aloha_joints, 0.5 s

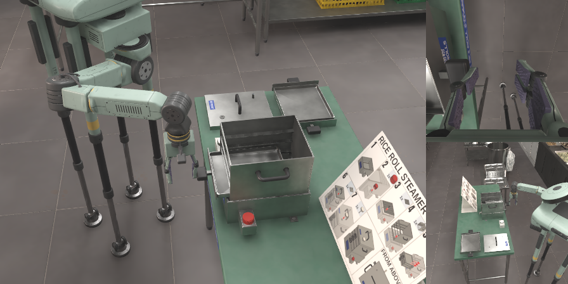R joints 78 106 -82 105 -72 93 68, 665 -182 129, 0 0 -100, -62 -78 0, 61. Torso joints 618. Base. Camera 1440 -833 1125, -53 54 -65, 72 69 -1
[1.353, 1.853, -1.425, 1.835, -1.263, 1.629, 1.185, 0.51, 0.618, 0.000, 0.000, 0.000]

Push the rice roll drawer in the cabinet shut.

[1.261, 1.863, -1.444, 1.795, -1.262, 1.621, 1.235, 0.51, 0.618, 0.000, 0.000, 0.000]
